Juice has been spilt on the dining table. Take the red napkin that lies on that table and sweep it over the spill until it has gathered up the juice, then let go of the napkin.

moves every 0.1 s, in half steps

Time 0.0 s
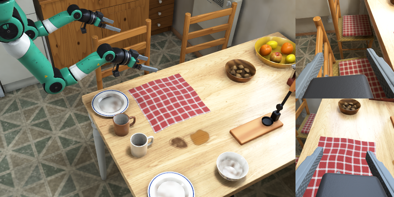C545 R514733536574554540547500412080e416713483 L467740624574554540547501412080e368714571

hold
B499499503
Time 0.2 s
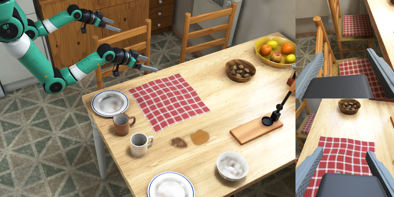C545 R514733536574554540547500412080e416713483 L467740624574554540547501412080e368714571

B497495509
B494489518
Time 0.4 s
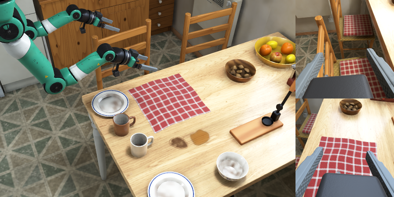C545 R513733537574554541549500413080e416713483 L465740624573554541549501413080e367714570

B491483528
B488478538
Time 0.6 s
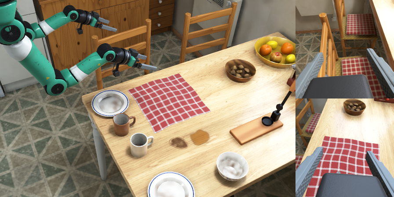C545 R513733538572554544552500414080e417713481 L461740624572554544551501414080e365714566

B486474546
B484470554
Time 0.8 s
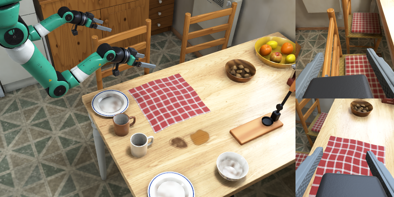C545 R511733542569554548557500418080e419713478 L454740624569554548557501418080e361714559

B482465561
B481461567
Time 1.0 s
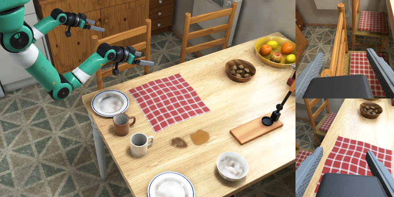C545 R507733547563554556566500425080e423713474 L441740622563554556566501425080e357714550

B480458572
B478456576
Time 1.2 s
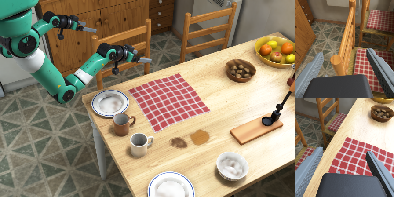C545 R504733551559554561572500431080e427713470 L432740620558554561572501430080e354714538

B477454580
B477453582
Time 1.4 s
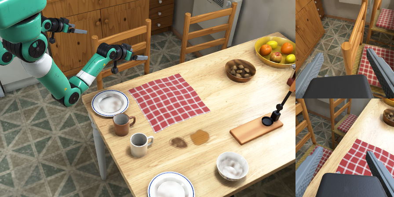C545 R498733556549554569582500442080e432713466 L416740614548554569581501442080e352714525

B477452583
B477452582
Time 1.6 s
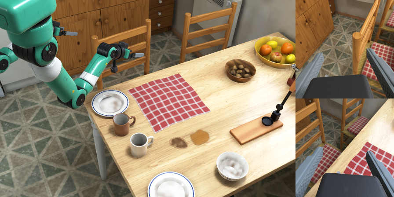C545 R492733560540554574588500453080e438713463 L404740607540554574588501453080e351714512

B477453581
B478455578
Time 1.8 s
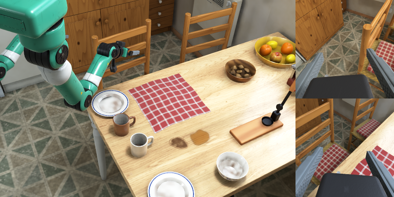C545 R486733564531554579593500464080e444713460 L393740600530554578593501463080e352714498

B479457575
B480459570
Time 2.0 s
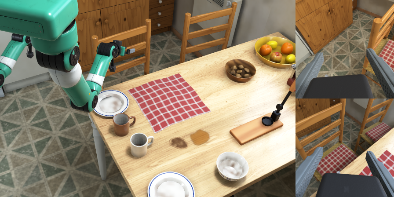C545 R480733566522554582597500474080e450713459 L384740591522554581597501474080e354714486

B481462565
B483467558
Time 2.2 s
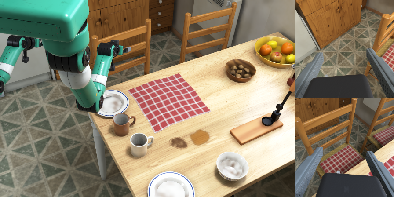C545 R475733567514554583599500483080e456713458 L377740583514554583599501483080e357714475

B485471551
B487476543
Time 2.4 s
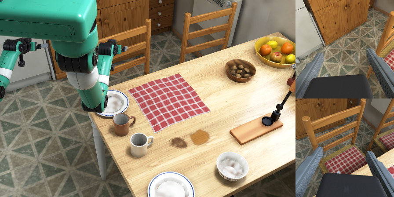C545 R471733568508554584600500491080e460713457 L372740577508554584600501491080e361714467

B489481534
B492486525
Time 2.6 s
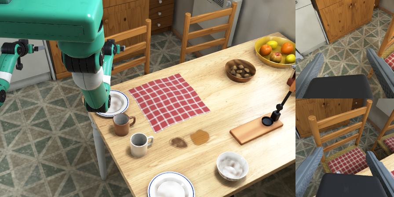C545 R468733568504554584600500495080e463713457 L369740573504554584600501495080e363714461

B495491516
hold
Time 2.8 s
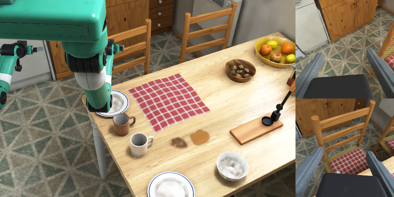C545 R467733568502554584600500498080e464713457 L368740571502554584600501497080e365714459

hold
hold
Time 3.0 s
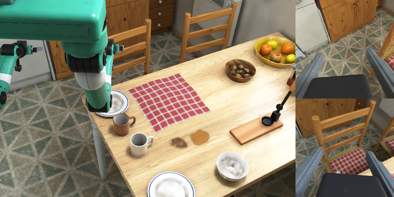C545 R467733569502554584600500497080e464713457 L367740571502554584600501497080e365714458

R538524497494508501500 B500500501
R577548491487516500500
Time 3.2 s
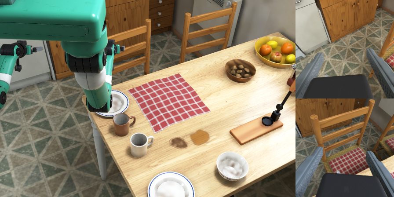C545 R469735568503555584600500496080e465713457 L367740571502554584600501497080e365714459

R608568485482522501500
R616574478480526503500
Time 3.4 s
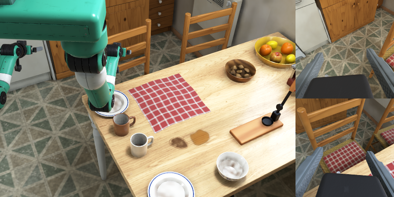C545 R479740567508559580599500490080e466713458 L367740571502554584600501497080e365714458

R616576471480526503500
R616576464480528503500
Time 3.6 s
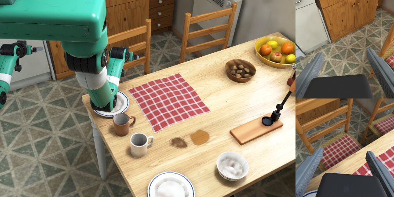C545 R488746565513563576598501482080e468713458 L367740571502554584600501497080e365714458

R614574457479526504500
R613574451479526504500
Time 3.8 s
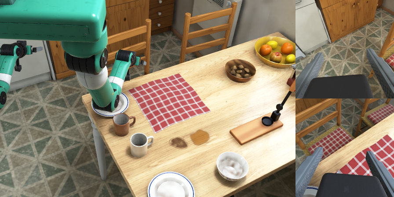C545 R497753561518568571597501475080e470713459 L367740571502554584600501497080e365714458

R608574445481526505500
R606574438481528505500
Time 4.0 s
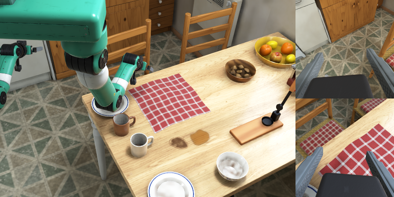C545 R506759557522572566595501468080e473712459 L367740571502554584600501497080e365714458

R603572433480528507500
R599572427480528507500
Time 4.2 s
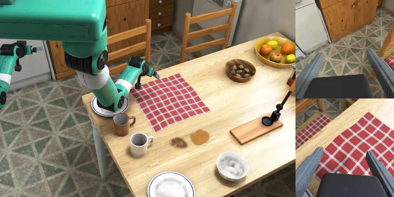C545 R515765552525576560592501461080e475712459 L367740571502554584600501497080e365714458

R594570421481528508500
R589570414481528508500
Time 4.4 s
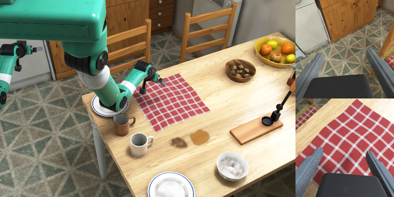C545 R521769547527579556590500456080e477712459 L367740571502554584600501497080e365714458

R584570408481528511500
R579568407481526511500
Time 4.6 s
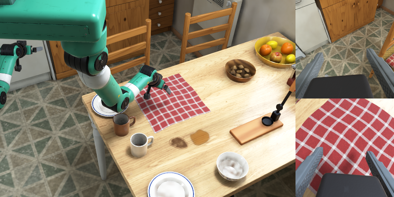C545 R529776538529583548585501447080e479711458 L367740571502554584600501497080e365714458

R567560413483524509500
R552548426487520507500
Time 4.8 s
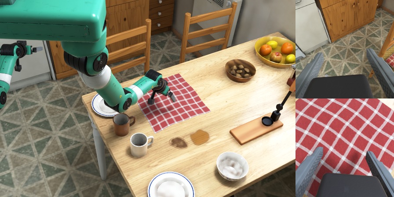C545 R535781531529586542581501442080e482711458 L367740571502554584600501497080e365714458

R531530450491514505500
R515516474
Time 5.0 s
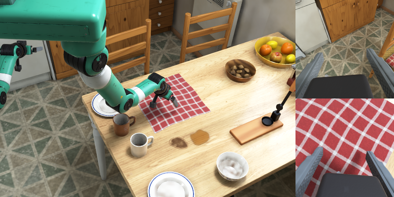C545 R537784527530587539579501439080e483711457 L367740571502554584600501497080e365714458

hold
hold
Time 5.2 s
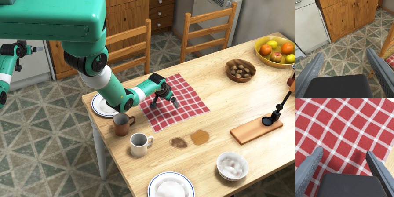C545 R538784526530588538579500438080e484711457 L367740571502554584600501497080e365714458

hold
hold
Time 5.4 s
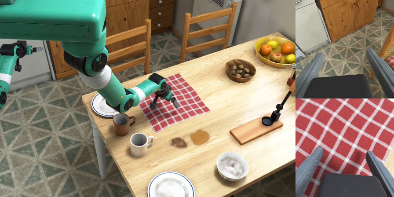C545 R538784526530588538578500438080e484711457 L367740571502554584600501497080e365714458

R500524500495500504500
R500548500491500505500
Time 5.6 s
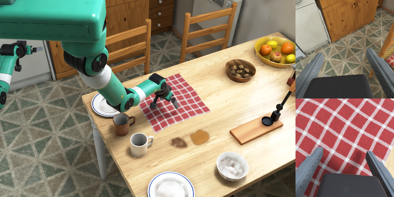C545 R538785526529588538578500438080e484710458 L367740571502554584600501497080e365714458

R500558500496500502500
R500554500505500496500
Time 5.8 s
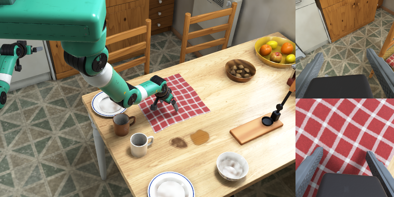C545 R538791526528589536578500438080e487708461 L367740571502554584600501497080e365714458

R498542499512500491500
R498528499512500491487
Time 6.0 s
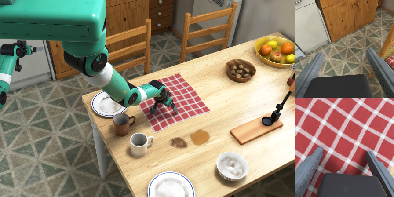C545 R538794526530587539578500438080e487708462 L367740571502554584600501497080e365714458

R500516497508500493500
R500508497502502497473
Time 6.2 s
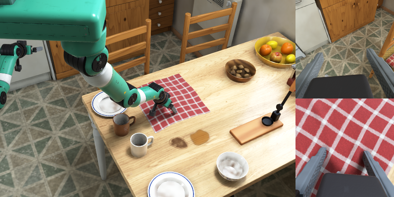C545 R538795526532585541578500438061e487708461 L367740571502554584600501497080e365714458

R499506494
R500506493499502502490
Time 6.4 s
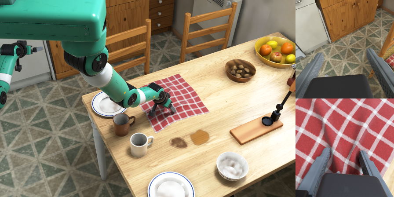C545 R538795526533585541578500437046e487708461 L367740571502554584600501498080e365714458

R500506493499500502490
R502506491499500502490
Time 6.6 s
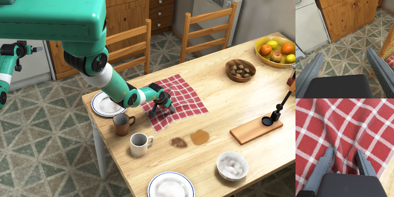C545 R539795526533585541578500437037e487708461 L367740571502554584600501497080e365714458

R500506490497500500490
R499506492497502500490
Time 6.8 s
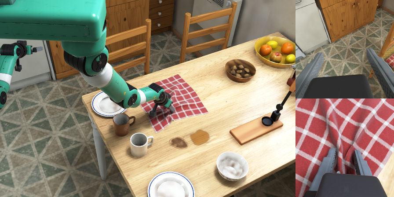C545 R539795526533585541578500437027e487708461 L367740571502554584600501497080e365714458

R499506492496502502490
R499506492498502503490
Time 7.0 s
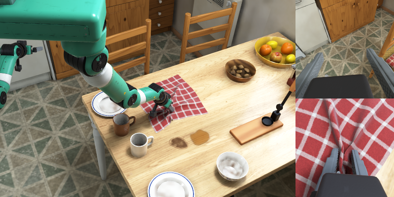C545 R539795525533585540578500437017e487708461 L367740571502554584600501497080e365714458

R499506492498500503490
R499506492498500503493
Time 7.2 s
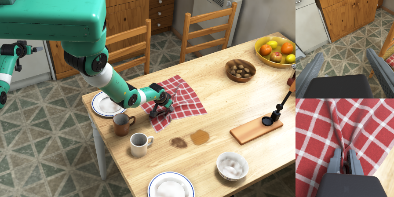C545 R539795525532586540577500437008e487708461 L367740571502554584600501497080e365714458

R499506492496500502493
hold
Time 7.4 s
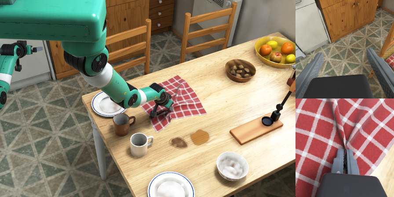C545 R539795525532586540577500437004e487708461 L367740571502554584600501497080e365714458

R496506495497500500495
hold
